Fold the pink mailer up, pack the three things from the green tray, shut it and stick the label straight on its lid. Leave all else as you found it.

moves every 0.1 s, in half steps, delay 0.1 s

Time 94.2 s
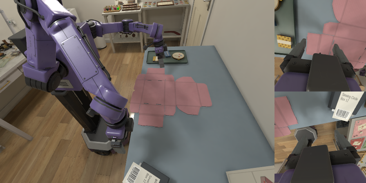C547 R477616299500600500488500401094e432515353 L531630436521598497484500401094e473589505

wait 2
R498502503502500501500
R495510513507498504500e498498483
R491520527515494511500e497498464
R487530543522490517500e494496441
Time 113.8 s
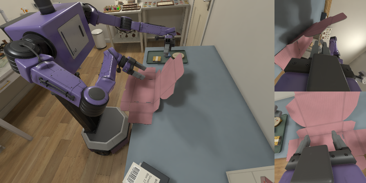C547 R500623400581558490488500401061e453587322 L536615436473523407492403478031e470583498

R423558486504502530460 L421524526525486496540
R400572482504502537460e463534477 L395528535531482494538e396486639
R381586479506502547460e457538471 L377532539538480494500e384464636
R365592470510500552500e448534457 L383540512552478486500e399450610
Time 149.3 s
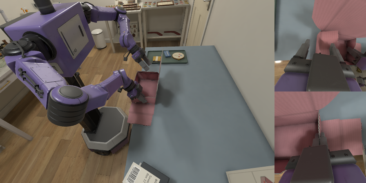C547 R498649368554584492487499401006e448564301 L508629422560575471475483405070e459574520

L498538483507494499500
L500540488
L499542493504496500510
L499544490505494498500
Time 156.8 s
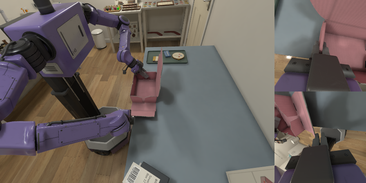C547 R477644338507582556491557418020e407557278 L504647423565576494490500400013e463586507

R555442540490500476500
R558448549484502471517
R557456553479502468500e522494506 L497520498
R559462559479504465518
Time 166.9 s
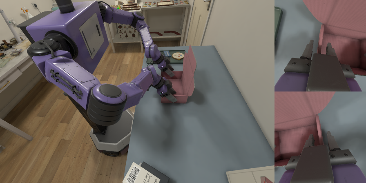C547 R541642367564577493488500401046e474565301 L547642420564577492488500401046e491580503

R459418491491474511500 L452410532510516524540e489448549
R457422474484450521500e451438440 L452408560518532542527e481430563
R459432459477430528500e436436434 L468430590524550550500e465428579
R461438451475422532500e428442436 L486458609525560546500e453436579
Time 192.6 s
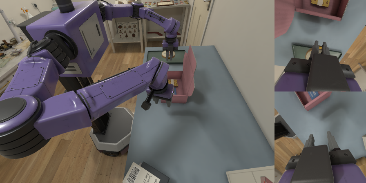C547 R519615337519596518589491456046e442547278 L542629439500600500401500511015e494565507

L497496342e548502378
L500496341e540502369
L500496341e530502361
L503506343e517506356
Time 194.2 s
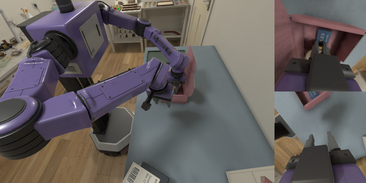C547 R519615337519596518589491456046e442547278 L543649384500600500401500511015e501575454

hold
hold
L499500502500500500516
hold
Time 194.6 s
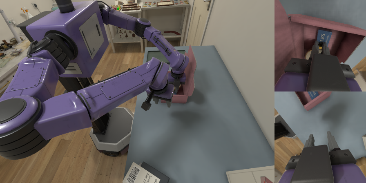C547 R519615337519596518589491456046e442547278 L543649384500600500401500511017e500576454

hold
hold
L500494500
L500482500
L498448499
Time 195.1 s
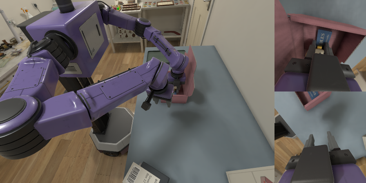C547 R519615337519596518589491456046e442547278 L543649384500600500401500511031e501576454

L495402502e517462523
L491380525500500500514
L489388565
L488410606e513458622
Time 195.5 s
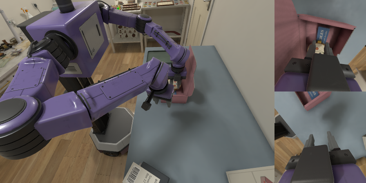C547 R519615337519596518589491456046e442547278 L543637385500600500401500511040e503570458

L489426629e503462637
L491432637e490470635
L496434638498500503500e481466632
L508436636495500504500e471470624
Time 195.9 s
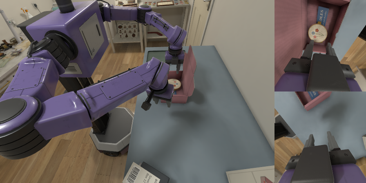C547 R519615337519596518589491456046e442548278 L541623403501600499401501511045e504564479

L524442633491498504500e467476612
L540448633488498505500e460488599
L548450631485498506500e461488586
L558446604485498506500e475486552
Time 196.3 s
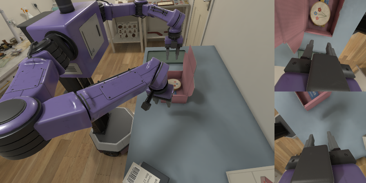C547 R519615337519596518589491456046e442548278 L544613425500600495401500511045e499560498

L571438554488498505500e500478504
L584428494491498504500e525474452
L594422452492500502500e545466408
L581434442495500502500e539470407
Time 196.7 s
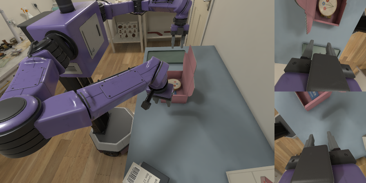C547 R519615337519596518589491456046e442548278 L555604437497599487400498510045e497557502

L550458460
L522482482
hold
hold
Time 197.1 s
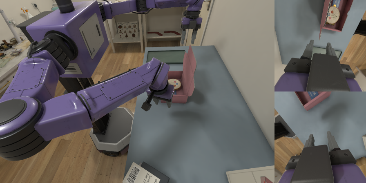C547 R519615337519596518589491456046e442547278 L565595429496599485401497510045e503553490

hold
hold
R501500503503500499500
R502496513507500499500
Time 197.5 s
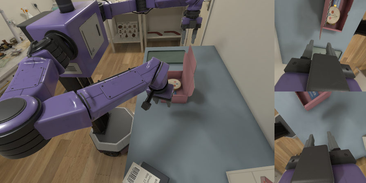C547 R519615337519596518589491456046e442547278 L565595429496599485401498510045e503553490

R505490528516502500500
R512482544525504500500
R519474559537508500500
R528462573547510499500
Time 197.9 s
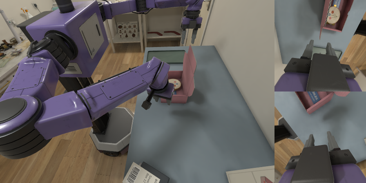C547 R520614341519595525589494455046e442548278 L565595430496599485401498510045e503553490

R537448585555514497500
R546430593565518495500
R560408596573524493500
R576388589581530491500
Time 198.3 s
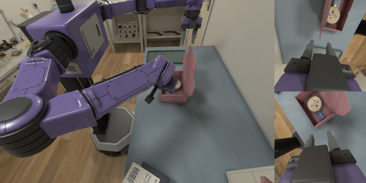C547 R525606353523584549585507449046e445548279 L565595429496599485401498510045e503553490

R595370576585538488500e518502508
R611354556589548488500e520502509
R627342528591558489500e522502510
R640340492593568490500e520510509
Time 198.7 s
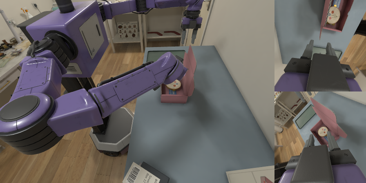C547 R539587367539553575576528441046e448548280 L565595429496599485401498510045e503553490

R648348453591576494500e520514509
R650368413589586502500
R648398377584592511500
R636436349579598522500
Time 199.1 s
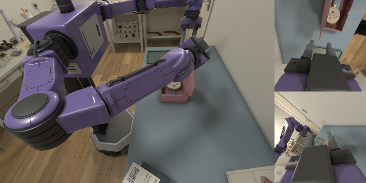C547 R563562363570513570552558437046e452549282 L565595430496599485401498510045e503553490

R616480331576600536500e524518514 Le502500501
R591526326572598548500e524526511
R560576334568594563500e524534514
R524616355562584577500e524520514
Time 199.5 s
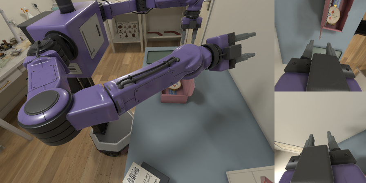C547 R583555337596505527508588453046e456551284 L565595430496599485401498510045e503553490

R490642388561576587500e525516517
R455658429561562594500e525516517
R426658472560550601500e522520517
R403652509561534603500e522522517
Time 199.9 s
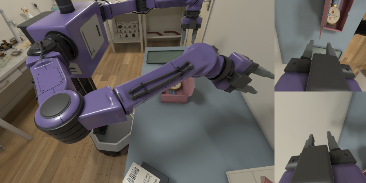C547 R585575317589546493454589494046e459554286 L565595429496599485401498510045e503553490

R387634546564518607500e525524521
R383610574568500603500e528522523
R391578592571484590500e526528524
R411548592572472573500e525530525 L500500500
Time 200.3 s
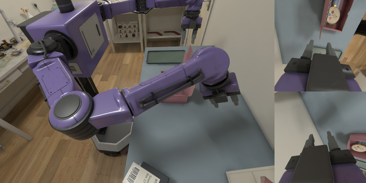C547 R568598321548587507415545528046e463558289 L565595429496599485401498510045e503552490

R437524584572466552500
R462508568569466532500
R482500552563472515500
R495498536554478503500
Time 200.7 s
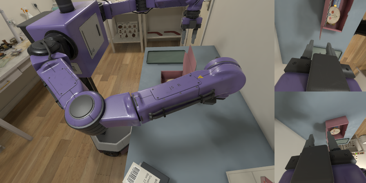C547 R556604334513587547402502522046e467563293 L565595429496599485401498510045e503552490

R502498524543484497500
R505498516532488495500
R503498511524492495500
hold
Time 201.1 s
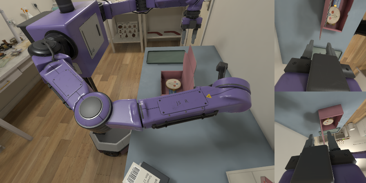C547 R556604339506572570401497511046e469567296 L565595429496599485401498510045e503552490

hold
R500500500503500499500
hold
hold
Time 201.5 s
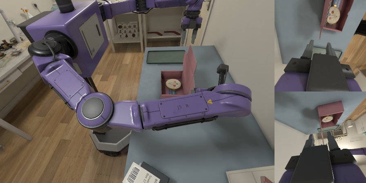C547 R556604340505567574400498509046e469568297 L565595429496599485401498510045e503552490

hold
R500498500 L500498500
R500486500e500486500 L500486500e500492500
R500470500e500468500 L500468500e500474500
R500450500e500452500 L500450500e500456500
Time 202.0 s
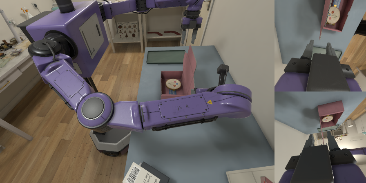C547 R556604340505567574400498509046e469568297 L565595429496599485401498510045e503552490

R497438501e500444500 L497438501e500442500
R497434501e500440500 L497436501e500438500
R500440500e500440500 L500440500e499440502
R500456500e502450501 L500456500e499452502
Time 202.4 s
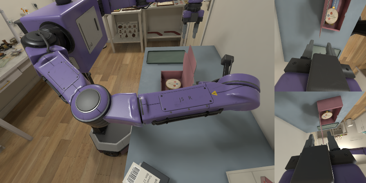C547 R556594340506567574400498509046e469559297 L565586429496599485401498510045e503544490

hold
hold
hold
hold
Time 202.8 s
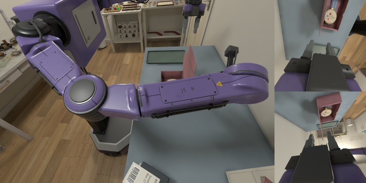C547 R556589340505567574400498509046e469553297 L565580429496599485401498510045e503538490

hold
hold
R501534519 L499542497
R502570538 L499586493
R503602555 L497626489e497560498
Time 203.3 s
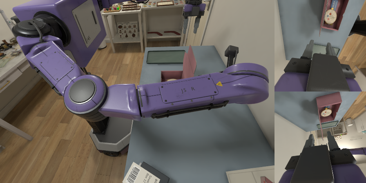C547 R556590341506567574400498509046e469553297 L565581429496599484400498510045e503538490

R504610558 L500636488e494568494
R504610558 L497636489e493568492
R501604556 L497628489e494558485
R500574541500502500500 L496590491e494540490
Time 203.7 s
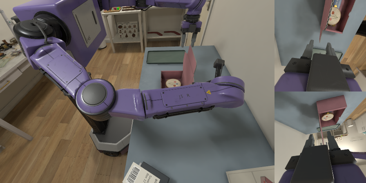C547 R557607350505567574400498509046e471561301 L565602428496599485401497510045e502548489

R499540522500502500460 L498548495499500497460
R502512505500502500460 L499514497499500497460
R500500500500500500472 L498502499499500497460
L497498501500500500488
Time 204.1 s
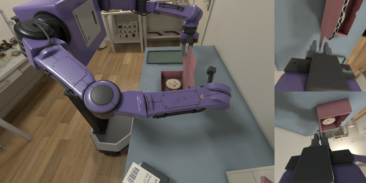C547 R557616355506567574400498509003e472565305 L565614426497599485401498510011e502554488

R497500501500504500500 L499498502500496500500
R492500502497522501500 L493498501500478500500
R482500504497546501500 L484498500500456500500
R472500505497564501500 L476498498500438500500e491494532
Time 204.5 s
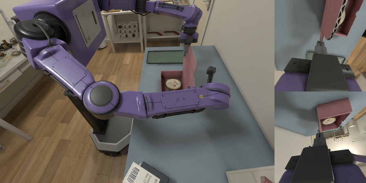C547 R557616355508567574401498512002e470566304 L565614426497599484400498507002e501553488

R467500509497572501500 L472498496500430500500e491492532
R468500512497572501500 L472498493502428501500e493492524
R472500517497574501500 L475498491502426501500e494492519
R473500519497574501500e447498468 L478498490502426501500
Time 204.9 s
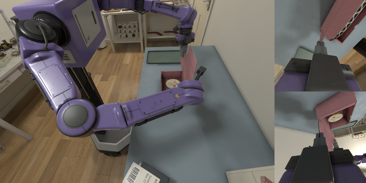C547 R553616356534567565412498548002e455569292 L560614426503599485404499471002e500552494

R474502522496572502500e464504482 L479498488502428501500
R476502526499570502500e478518499 L480498486500428500500
R481502526499570502500e492532514 L480498482500428500500
R486502529499572502500 L484498479500428500500
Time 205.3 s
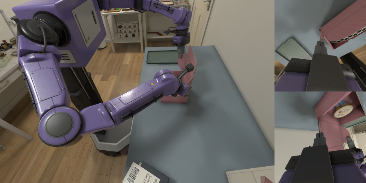C547 R549616359558568545439499579002e448569288 L557614424509599489424499435002e500551495

R489502528499574502500 L485498478499428502500
R492502530498574499500 L488498477498428499500
R492504530499572497500 L486500476498428496500e507488483
R491506532500572491500 L484504475496428491500
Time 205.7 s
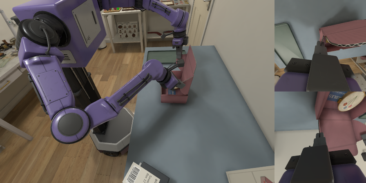C547 R546616364571568517477499597002e449576293 L554613421513599494457500410002e501548493

R489508531499570486500e543548579 L482506476494432485500
R486510524499554481500 L480508482495448481500
R484514516501536478500 L479508488494466478500
R479520509499516469500 L475516495493484468500
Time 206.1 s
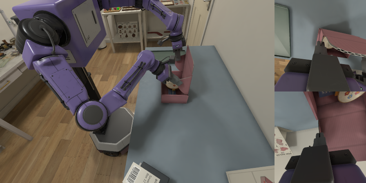C547 R545617369577562488516500599002e456584305 L551614417522598499494500400002e502546491

R472530505496508459500 L468524500494494458500
R466536504495502449500 L461534503493498448500e480528539
R466542504494502446500 L459538504494500446500e480540532
R468544505494500446500 L460540505494500446500
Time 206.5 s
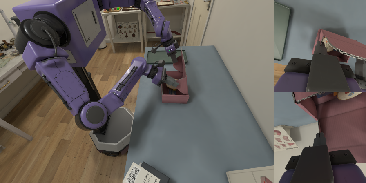C547 R541620370588544481523496597002e452589307 L547618417543590498501497400002e500547496

R473544503494500446500 L466542504493500448500
R477542503495500451500 L471540502494500453500
R483536502495500460500 L478534502495500460500
R487524502496502475500e489520524 L484522500
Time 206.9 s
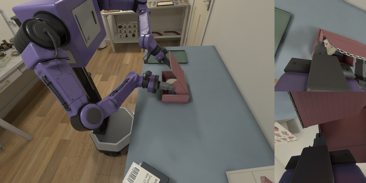C547 R536627370597513481520493598002e447594310 L541624417569572495500493400002e497555498

Re492514514 L491512500497500489500
hold
R498504499500500500500 L498502499
R500502500
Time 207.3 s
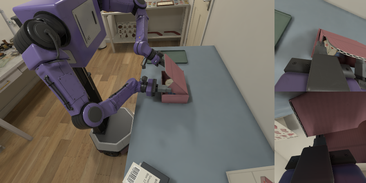C547 R535629371598502480520492598002e445596313 L540627417577563494499492400002e496559498

hold
hold
L498502499501502503524
hold
L500500500
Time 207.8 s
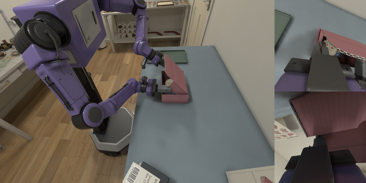C547 R535629371598502480520492598002e445596313 L539627417577564494499492400024e496559498

hold
L495490502
L481476505502504501500
L468462507504506500500
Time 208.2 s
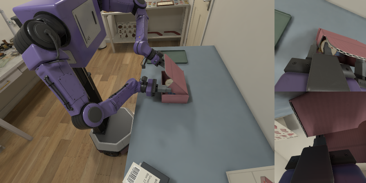C547 R535629371598502480520492598002e445596313 L539626417576564494498492400026e496559498

L463454509505508498500
L475456536505506503500
L498464581504504509500e459456585
L520470610511512518500e439438612
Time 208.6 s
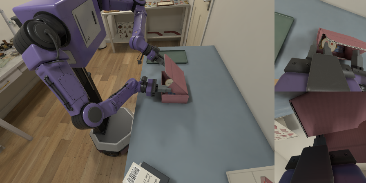C547 R535629371598502480520492598002e445596313 L534619420576565492494495400026e495556502

L533468608518532524500
L536460575528558527500
L535452540538582531500
L532448516544598532500
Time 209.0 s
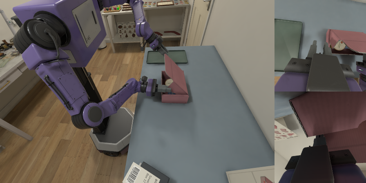C547 R535629371598502480520492598002e445596313 L538614437564575486475504403026e485545519

L533444507549606532500e495434504
Re497500501 L530442496548610534500e521442475
L526442478548610536500e548448444
L521440455549610539500e575452407
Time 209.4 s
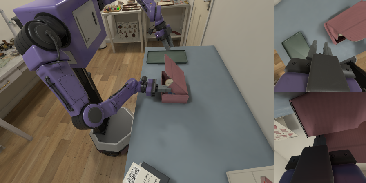C547 R535629371598502480520492598002e445597312 L544605438538590478424517437026e483534522

L516442431553608541500e589452371
L508450408545592535540e587464354
L495472382532564525540e572474352
L487490364517536514540e556492360
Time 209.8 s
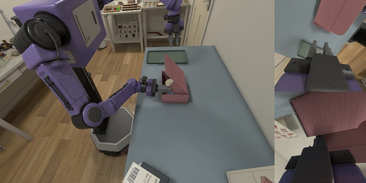C547 R535629371598502480520492598002e445596313 L546596427508599491401508493041e495526504

L480504356511520509538e542498361
L482506352506514506500e531508364
L482508352507514504500e521512358
L485508377505512503500
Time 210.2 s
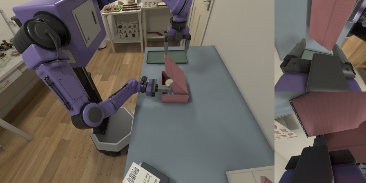C547 R535629371598501480520492598002e445596313 L544596404501600498400501507094e504525481

L489506422
hold
R500502500
L502500501
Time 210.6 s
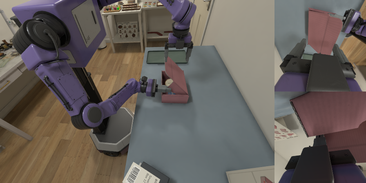C547 R535629371598501481519492598002e445596313 L542597391500600500401500512094e505526465

hold
L501504498
L500524500500498500500
L497548501
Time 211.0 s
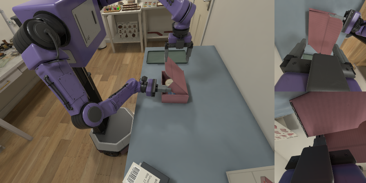C547 R535629371598501480520492598002e445596313 L542597391500600500401500512094e505526465

L490564501
L484570500e503536502
L486574501
L491576500
